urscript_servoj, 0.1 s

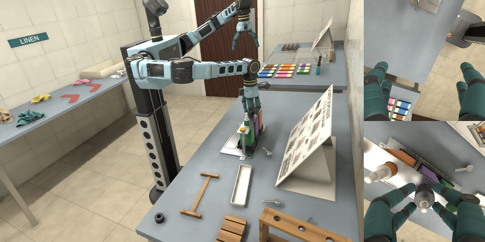R joints 89 12 -100 64 -87 81 -74, 556 -49 166, 0 0 -100, 57 -82 0, 26, tips 19 -21 131, 19 21 131, -19 21 131, -19 -22 131. L joints 122 61 -97 102 -71 107 -116, 438 288 401, 0 0 -100, -93 -36 0, 112, tips 19 66 131, 19 -67 131, -19 -66 131, -19 66 131. Torso joints 757. Base. Camera 837 -1043 686, -51 73 -46, 86 49 -17
servoj([1.5506, 0.2141, -1.7384, 1.1135, -1.5136, 1.4065, -1.2836]) # right
rq_move(196) # right
set_thumb([0.019, -0.021, 0.131]) # right
set_index([0.019, 0.021, 0.131]) # right
set_middle([-0.019, 0.021, 0.131]) # right
set_ring([-0.019, -0.022, 0.131]) # right
servoj([2.1207, 1.0698, -1.6875, 1.7839, -1.2347, 1.8686, -2.0269]) # left
rq_move(0) # left
set_thumb([0.019, 0.066, 0.131]) # left
set_index([0.019, -0.067, 0.131]) # left
set_middle([-0.019, -0.066, 0.131]) # left
set_ring([-0.019, 0.066, 0.131]) # left
set_torso([0.757])
set_base([0.000, 0.000, 0.0000])

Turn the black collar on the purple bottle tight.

servoj([1.5451, 0.2122, -1.7316, 1.1103, -1.5205, 1.4106, -1.7162]) # right
rq_move(214) # right
set_thumb([0.019, -0.017, 0.131]) # right
set_index([0.019, 0.016, 0.131]) # right
set_middle([-0.019, 0.016, 0.131]) # right
set_ring([-0.019, -0.018, 0.131]) # right
rq_move(1) # left
set_ring([-0.019, 0.065, 0.131]) # left
